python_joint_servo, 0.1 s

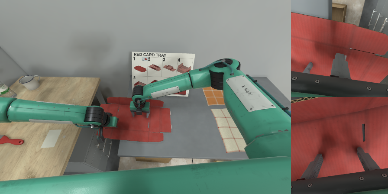R joints 82 15 -113 95 -101 66 -87, 516 -2 875, 0 0 -100, -16 -99 0, 80. L joints 81 47 -117 127 -132 58 -96, 444 153 904, 25 -18 -95, 20 97 -14, 0. Torso joints 741. Base. Head -4 50. Camera 130 -5 1527, 64 -5 -77, -8 -100 0
right.servo_j([1.432, 0.259, -1.974, 1.651, -1.758, 1.148, -1.524])
right.gripper.move(0.080)
left.servo_j([1.418, 0.818, -2.035, 2.215, -2.310, 1.006, -1.681])
left.gripper.move(0.000)
torso.move(0.741)
base.move(0.000, 0.000, 0.000)
head.move(-0.076, 0.878)

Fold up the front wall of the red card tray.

right.servo_j([1.419, 0.256, -1.980, 1.638, -1.764, 1.137, -1.529])
left.servo_j([1.372, 0.847, -2.064, 2.324, -2.486, 1.073, -1.568])
torso.move(0.739)
